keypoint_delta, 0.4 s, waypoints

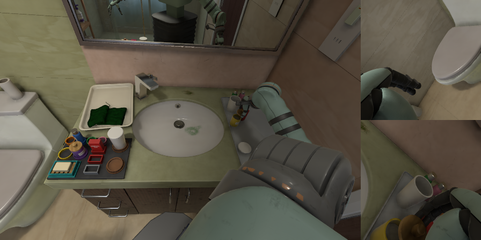R 318 499 507, 1 100 0, 19 0 98, 38, tips 13 14 104, 18 65 105, 3 64 105. L -487 463 -68, 0 100 0, 97 0 -24, 81, tips 13 10 103, 18 -89 104, 3 -90 105. Base. Head -46 45. Camera 600, 5 75 66, 100 -7 0

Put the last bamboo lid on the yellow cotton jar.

R494520508505501516496500487t501510498i500493499m500497499 L500500499 B500500500
